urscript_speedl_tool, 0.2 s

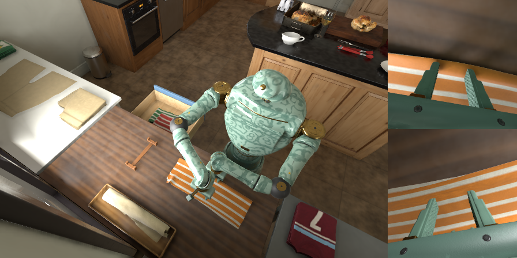R 59 1030 326, 0 100 -1, -84 0 55, 48. L 136 1095 440, -1 100 -1, 84 0 -55, 42. Base. Camera 1920, 1 81 58, 100 -2 0

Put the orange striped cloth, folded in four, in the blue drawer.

speedl(in_tool([0.000, 0.000, 0.000, 0.00, 0.00, 0.00]), a=5) # right
rq_move(143) # right
speedl(in_tool([0.002, 0.001, 0.028, -0.01, 0.04, 0.00]), a=5) # left
rq_move(158) # left
set_base([0.000, 0.000, 0.00])
